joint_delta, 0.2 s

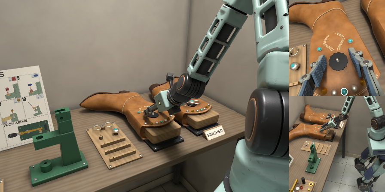R joints 62 42 33 134 3 -36 150, 516 -238 899, 71 -23 -67, -30 -95 0, 57. Torso joints 378. Base. Camera -23 380 1345, 63 -65 -42, -72 -69 0

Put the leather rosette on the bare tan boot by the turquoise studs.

R504472513508510515506501
